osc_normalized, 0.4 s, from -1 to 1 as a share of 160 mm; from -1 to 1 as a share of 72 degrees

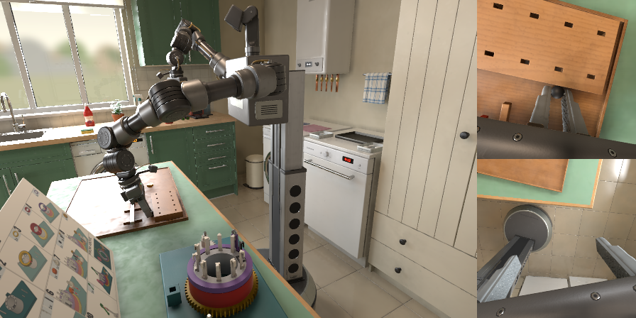R 372 -228 346, 0 0 -100, 50 -87 0, 110. L 548 291 22, -31 -3 -95, -8 100 0, 17. Base. Camera 451 1207 482, -24 -92 -31, -96 27 -4

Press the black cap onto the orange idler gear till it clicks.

[0.000, 0.000, 0.000, 0.000, 0.000, 0.000, -1.00, -0.088, 0.165, 0.278, 0.000, -0.012, -0.071, 1.00, 0.000, 0.000, 0.000]
